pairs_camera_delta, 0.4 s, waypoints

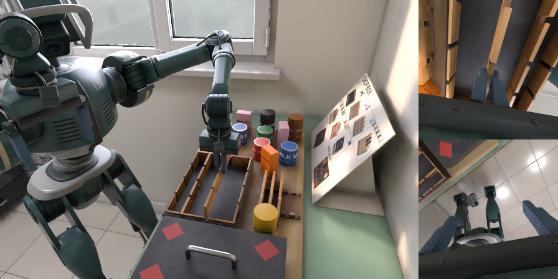R -284 16 559, 5 85 53, -60 45 -66, 110. L 36 89 878, 6 85 53, -96 -10 26, 7. Base. Camera 638, -5 -85 -53

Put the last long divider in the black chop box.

R: position x=+0 y=+0 z=+0 | L: position x=+4 y=+2 z=+1 rotation rx=-0.4 ry=+0.0 rz=-0.2 grip=-7 | base forward=+0 left=+0 turn_left=+0.0
